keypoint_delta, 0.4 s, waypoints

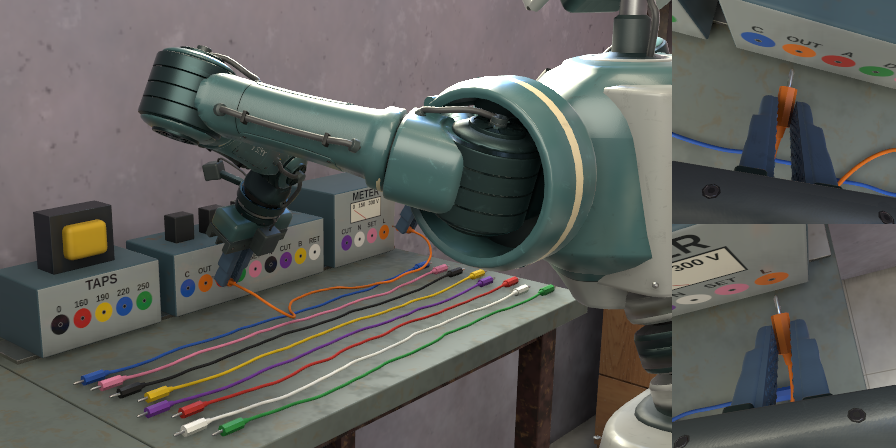R 124 404 1599, -36 86 35, 70 1 71, 12. L -155 402 1295, -38 86 33, 66 1 75, 12. Base. Camera 1253, 0 24 97, 100 0 0

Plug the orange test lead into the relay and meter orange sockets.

R497511503507500508490500492 L495516505496499493510499511 B500500500
